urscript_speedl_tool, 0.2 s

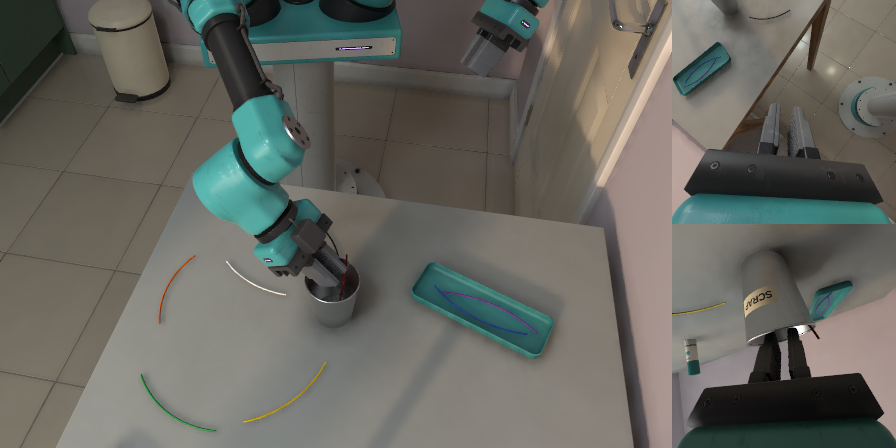R -15 664 468, 64 73 -25, 50 -14 86, 13. L 227 558 811, -53 76 -38, -27 27 92, 13. Camera 768, -1 77 64, 100 1 0

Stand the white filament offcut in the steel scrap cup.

speedl(in_tool([-0.008, -0.002, -0.021, 0.00, 0.00, 0.00]), a=5) # right
rq_move(221) # right
speedl(in_tool([0.000, 0.000, 0.000, 0.00, 0.00, 0.00]), a=5) # left
rq_move(219) # left
